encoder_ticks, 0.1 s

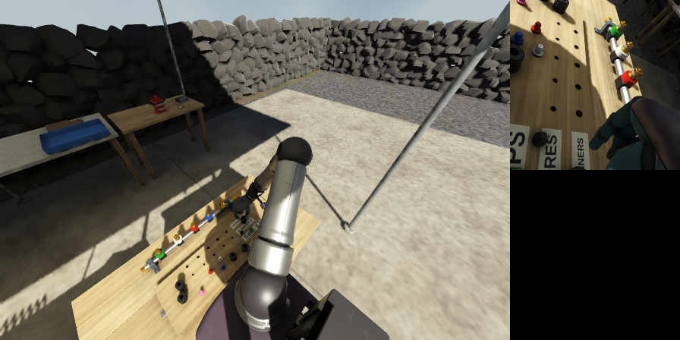R joints 65 60 22 96 22 44 -132, 401 -227 81, 0 0 -100, 45 89 0, 15, tips 15 25 124, 15 68 125, 6 43 74, -10 40 66, -21 39 59. Torso joints 846. Base. Camera -1 91 886, 51 -53 -68, -72 -69 0
2782,2727,2294,3144,2296,2550,545,15,15,25,124,15,68,125,6,43,74,-10,40,66,-21,39,59,846,0,0,2048

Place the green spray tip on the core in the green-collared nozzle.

2837,2721,2299,3200,2317,2502,523,16,15,24,124,15,68,125,6,44,75,-10,40,66,-21,39,59,846,0,0,2048
